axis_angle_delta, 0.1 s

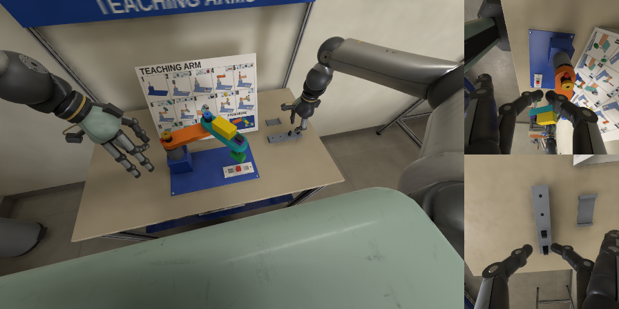R 531 -399 920, 0 0 -100, 100 -3 0, 29, tips 0 -24 145, 23 100 131, 0 23 147, -23 102 129. L 423 166 1112, 0 -41 -91, 100 1 0, 2, tips 0 15 142, 23 -86 142, 0 -5 145, -23 -87 141. Base. Camera 120 -15 1487, 49 -11 -86, -22 -98 0

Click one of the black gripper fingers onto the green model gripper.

right position: 0.0 0.0 0.0; gripper: 3.0; thumb: 0.0 0.0 0.0; index: 0.0 0.3 -0.3; middle: 0.0 0.0 0.0; ring: 0.0 0.0 0.0
left position: 0.0 0.0 0.0; gripper: 0.0; thumb: 0.0 -2.2 -1.1; index: 0.0 -0.8 -0.5; middle: 0.0 3.0 -2.2; ring: 0.0 -0.5 -0.4
base: 0.0 0.0 0.0
